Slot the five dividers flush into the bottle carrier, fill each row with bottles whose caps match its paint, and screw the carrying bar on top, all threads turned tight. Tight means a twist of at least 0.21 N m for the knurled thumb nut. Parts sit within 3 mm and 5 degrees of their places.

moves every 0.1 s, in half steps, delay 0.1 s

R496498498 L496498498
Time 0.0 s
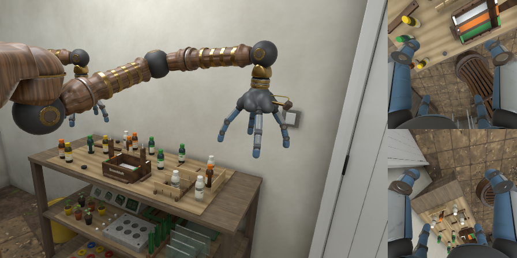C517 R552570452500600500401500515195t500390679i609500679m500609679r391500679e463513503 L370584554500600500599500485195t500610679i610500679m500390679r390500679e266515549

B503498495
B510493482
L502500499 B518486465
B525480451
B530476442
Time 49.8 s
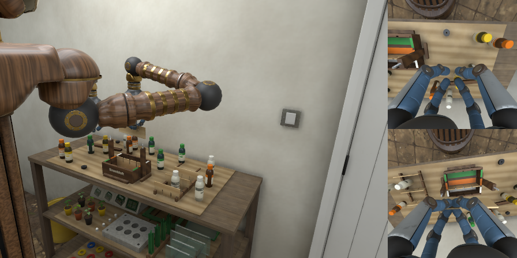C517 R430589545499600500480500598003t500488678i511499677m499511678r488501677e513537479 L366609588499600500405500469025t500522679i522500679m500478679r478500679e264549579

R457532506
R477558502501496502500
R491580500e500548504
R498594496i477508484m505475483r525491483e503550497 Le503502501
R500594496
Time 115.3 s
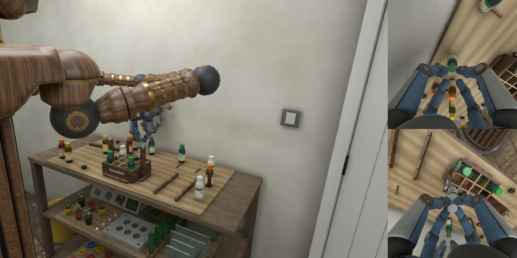C517 R440610556500600500427500568019t500481678i520500678m500520678r481499678e510523480 L443618618499600500573500432031t500526679i526500679m500475678r474500679e343540585

hold
R498508496 L500522500t500502500i502500500m500497500r498500500
R498518496501500497500 L502544499
R497524499 L501546497
R497526499 L497534499
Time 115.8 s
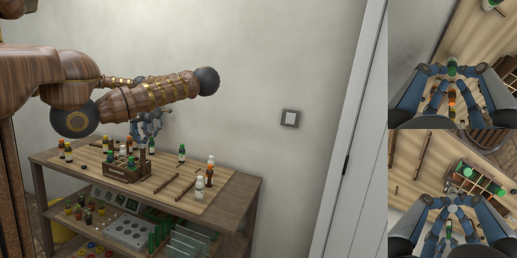C517 R440612556500600500427500568019t500481678i520500678m500520678r481499678e510524480 L443624617499600500573500432035t500527679i527500679m500473678r473500679e344543585

R499532498 L497526499
R499538498e501522506 L497520499
R497544497i484501491m498481489r518499489e498522510 L497510497
R497546499 L497502497
R499538498
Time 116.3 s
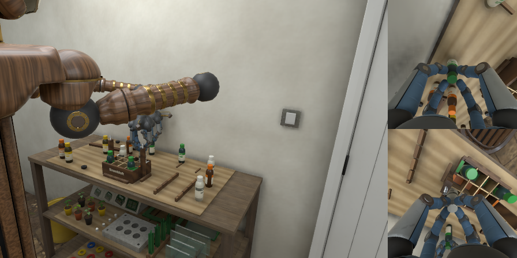C517 R439624556501600500427500568019t500481678i520500678m500520678r481499678e510530482 L443631617499600500573500432036t500528679i528500679m500472678r472500679e344547585

R499526498
R498512496
hold
hold
hold
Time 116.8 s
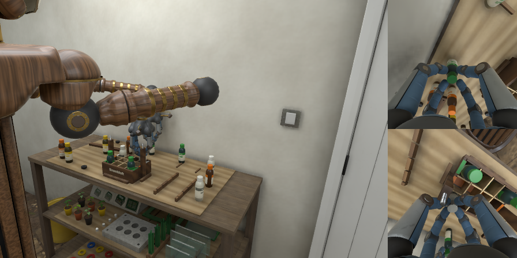C517 R440629556501600500427500568019t500481678i520500678m500520678r480499678e510534483 L443631617500600500573500432036t500528679i528500679m500472678r472500679e344547585

Rt500507497i492500496m499490495r510500495 Lt500494500i495500500m500504500r506500500
Rt500499500i499500500m500499500r501500500 Lt500489500i489500500m500510500r511500500
Ri501500500m500501500r499500500 Lt500488500i488500500m500511500r512500500
Rt500499500i501500500m500501500r499500500 Lt500495500i494500500m500507501r506500500
Rt500499499i502500499m500502499r498500499 Lt500497498i495501497m500504497r506500496
Rt500498499i502500499m500502499r498500499 Lt500492494i488501492m500512492r514500491
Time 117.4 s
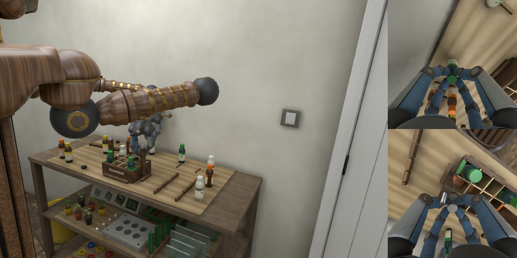C517 R440629556501600501427500568023t500479679i521500678m500522679r479499679e510534483 L443631617500600500573500432022t500519680i521499680m500478680r479500681e344546585

Rt500497499i502500499m500503499r498500499 Lt500487491i480500487m500519487r521499487
Rt500498500i501500500m500502500 Lt500486492i479500488m500521488r522499487
R497488499t500498501i502500501m500502501r498500501 Lm500520489r521499488
R497468499r498501501
R503456501500504500500i502500501e500478496
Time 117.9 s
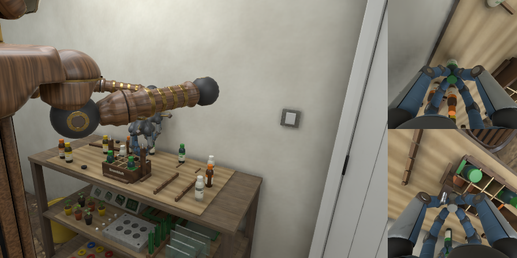C517 R440628556501600501427500568030t500475678i524500678m500525678r476499678e510533483 L443631617499600500573500432019t500518678i519500679m500479678r480501679e344547585

R512452508500510500500e501474493
R529460520500514500500e500484496
R547478532500518500500e501498497
R563492544500520500500e502508499
R574498555500522500500e500514504
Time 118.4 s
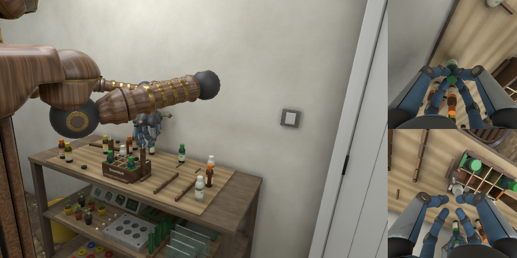C517 R444618559501600501433500574031t500475679i525500678m500525679r475500678e510528480 L443631617500600500573500432019t500518678i519500679m500479678r480501679e344547585

R580500557500522500500e496514511
R581500556500522500500e496516511
R581500556502522499500e492516517 L497488499
R582500558502522499500e488518523 L497470499500502500500
R580500557501522497500e483518527 L494450492500506500500
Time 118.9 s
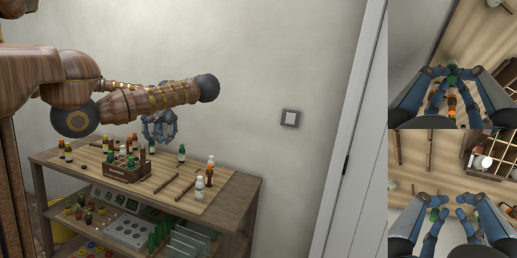C517 R469618576499600499452500588031t500475679i525500678m500525679r475500678e510531482 L443630618500600500573500432019t500518678i519500679m500479678r480501679e344546585

R576500554501522497500e481520530 L489432481500510500500
R564498546501518497500e480518529 L480428461500514500500
R549498533503514497500e482512528 L469434439500516500500
R529500520503510497500 L461446421497518499500
R510498507 L454456411498518501500
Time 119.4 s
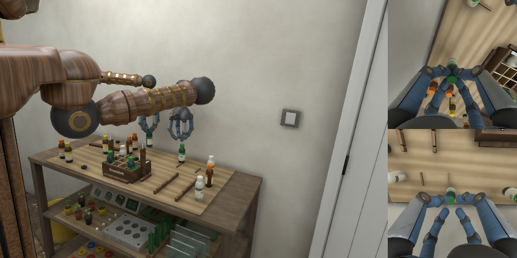C517 R489618590499600499469501595031t500475679i525500678m500525679r475500678e506534488 L439614609500600501565501424019t500518678i519500679m500479678r480501679e336536587

L454464406498516501500
L454466406498514501500
L454466406496516502500
L454466406496516502500
L454466406496516502500
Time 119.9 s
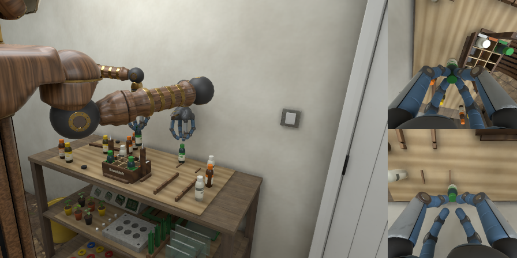C517 R490618591500600500471500596031t500475679i525500678m500525679r475500678e506534488 L427604584501600501552501415019t500518678i519500679m500479678r480501679e322528588

L454464406498516501500
L456466406498516501500e482488499
L456466406496516502500e487492499
L460472415496514502500i480500489r521498488
L465484430499512503500
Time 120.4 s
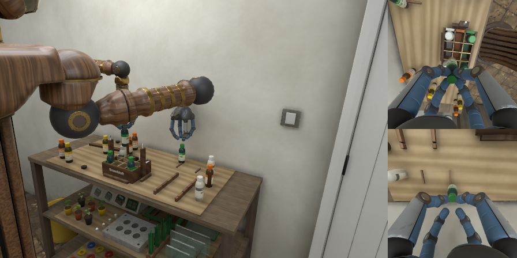C517 R490618591500600500471500596031t500475679i525500678m500525679r475500678e506534488 L415594558501600501538501408019t500518678i519500679m500479678r480501679e314522587

L476500450499510503500
L486520469496510502500
L494524485
L496512495498502501500
L498500496500502500500
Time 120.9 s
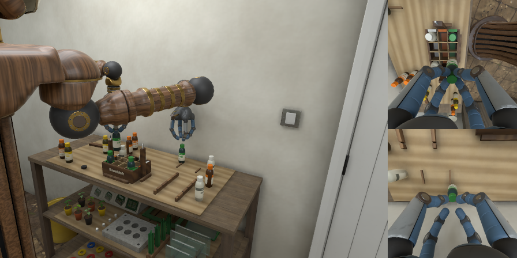C517 R490618591500600500471500596031t500475679i525500678m500525679r475500678e506534488 L409596547500600500530500404019t500518678i519499679m500479678r480500679e314522587

L498498496
R499496498
R499510498t500498500i502500500m500502500r498500500 L499506498
R497534499 L498518496499500503500
R498546501t500498500 L500532496
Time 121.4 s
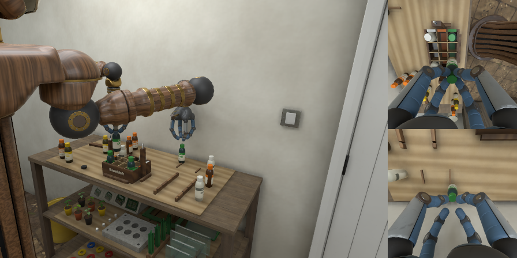C517 R490619591500600500471500596032t500474679i526500678m500526679r474500678e506535488 L409597546500600500529500404019t500518678i519499679m500479678r480500679e314523588

R500540500 L501546497
R499530498e493518510 L498550496
R498524496500500500500 L497550497
R497514497 L497542497t500488493m499521488r521498487
L497532497
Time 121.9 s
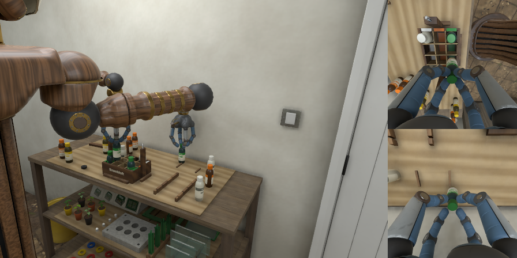C517 R490630592500600500471500596035t500472679i527500678m500527679r473500678e505541489 L409610546498600500529500404019t500518678i519499679m500479678r480500679e316530589

L497530499
L499536498
L499542498
L499546498
L497542499
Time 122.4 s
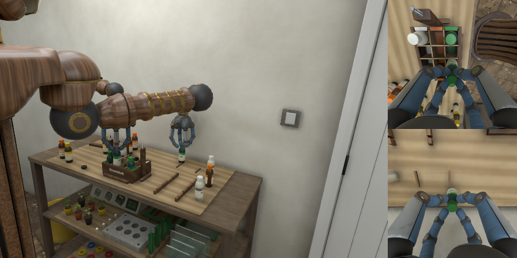C517 R490631592500600500471500596035t500472679i527500678m500527679r473500678e505541489 L409619546498600500529500404019t500518678i519499679m500479678r481500679e317536589

L497530499
L497518497
hold
hold
hold
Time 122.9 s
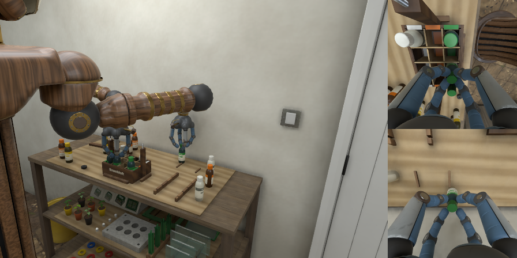C517 R490631592500600500471500596035t500472679i527500678m500527679r473500678e505541489 L409629546499600500529500404019t500518678i519499679m500479678r481500679e317540590

Rt500505500i495500500m500495500r504500500 L499498498t500494497i490500495m500511495r511498495
Rt500511500i490500500m500489500r510500500 Lt500501500i499500500m500501500r501500500
Rt500512500i489500500m500488500r511500500 Li501500500m500499500r499500500
Rt500502499i497500499m500496498r503500499 Lt500501499i501500499m500499499r499500499
Rt500505496i492500495m500490494r508500495 Lt500501499i502500499m500498499r498500499
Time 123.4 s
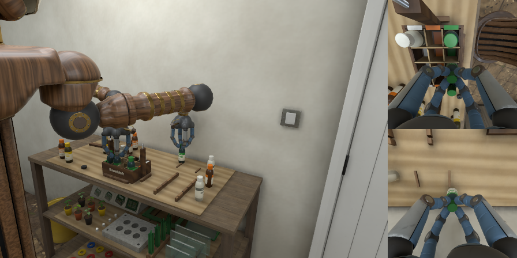C517 R490630592500600500471500596021t500480680i520500680m500521681r479500680e505541489 L409628546499600500529500404023t500520679i521500679m500477679r478501680e317540590

Rt500510493i485500490m500483489r515500490 Lt500502500i502500500m500498500
Rt500513492i482501489m500481488r518500489 Lt500504500i504500500m500496500r496500500
Lt500503500i503500500m500498500r497500500
Lt500503500m500499500
Lm500501500
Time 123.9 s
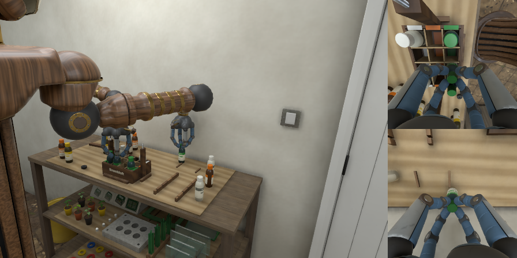C517 R490631592500600500471500596020t500481678i519500678m500520678r480500678e505541489 L409628546499600500529500404030t500524678i525500679m500474678r475501679e317540590

R499490498 L497488499
R499474498 L497470499r500499500
R496454495 L498452501
R493436494e496470502 L499438503
R486422489e497460499 L500430515
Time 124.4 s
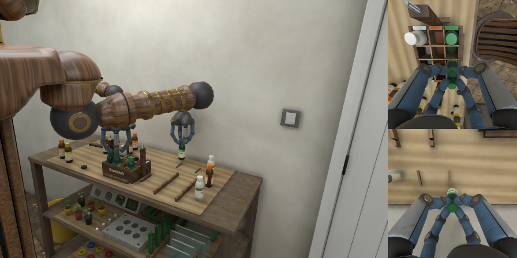C517 R490624591500600500471500596020t500481678i519500678m500520678r480500678e506539489 L409621547499600500529500404031t500525678i525500679m500475678r474500679e316537589

R475412483e498452495 L498430536
R462414473 L496444556m500499500
R449424463 L497462578
R437438456e504464483 L498484590502498499500
R427454449e504468483 L498502595
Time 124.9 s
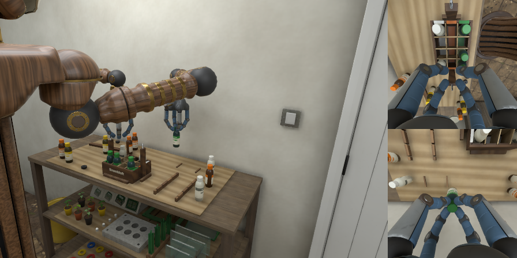C517 R480602584501600501471500596019t500481678i519500678m500520678r480500677e507525484 L409606562499600500529500404031t500525678i525500679m500474678r474500679e310528589

R421468445m499482489r517499490e502474486 L497510597
R420480443e501480488 L497510597
R418484442e499486494 L497510597502500499500
R417486440e498486496 L499512597
R419488440e496486500 L499512597
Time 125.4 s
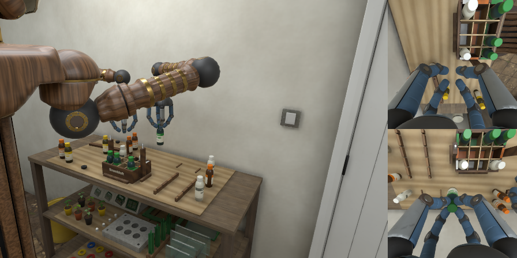C517 R458595569501600501471500596019t500481678i519500677m500520678r480500677e509516478 L409609590499600499529499404032t500525678i525500679m500474678r474500679e305531589

R417490440e495488502 L499512597
R418488442e492488506 L499514588
R418488442e489486509 L499516572
R417488440e488486512 L498524551
R419488440m498482490e491510519 L499534529
